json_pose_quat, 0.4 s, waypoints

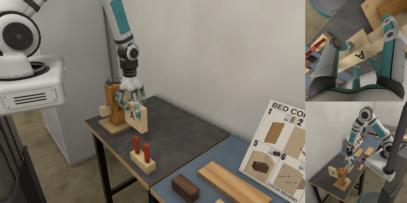R 414 188 980, -1 1 -100, 95 30 0, 37, tips 0 -26 146, 90 -29 144, 15 22 146, -14 22 146, -89 -29 145. Base. Camera 220 -682 1434, 29 85 -44, 94 -34 -4
{"arm": {"position": [0.414, 0.188, 0.980], "rotation": [0.008, -0.590, -0.807, -0.004], "gripper": 0.037, "thumb": [0.000, -0.026, 0.146], "index": [0.090, -0.029, 0.144], "middle": [0.015, 0.022, 0.146], "ring": [-0.014, 0.022, 0.146], "little": [-0.089, -0.029, 0.145]}, "base": [0.000, 0.000, 0.000]}

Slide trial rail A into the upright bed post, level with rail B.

{"arm": {"position": [0.429, 0.144, 0.980], "rotation": [0.008, -0.590, -0.808, -0.003], "gripper": 0.045, "thumb": [0.000, -0.030, 0.145], "index": [0.091, -0.029, 0.143], "middle": [0.018, 0.025, 0.145], "ring": [-0.017, 0.024, 0.145], "little": [-0.090, -0.030, 0.144]}}
